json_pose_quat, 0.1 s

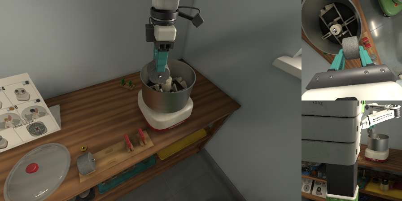R 774 -108 1164, 2 3 -100, -86 51 0, 45. Base. Camera 503 146 1402, 51 -41 -75, -63 -78 0
{"arm": {"position": [0.774, -0.108, 1.164], "rotation": [0.019, -0.494, 0.869, 0.008], "gripper": 0.045}, "base": [0.000, 0.000, 0.000]}

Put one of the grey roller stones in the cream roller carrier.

{"arm": {"position": [0.783, -0.111, 1.166], "rotation": [0.025, -0.368, 0.930, 0.007], "gripper": 0.035}}
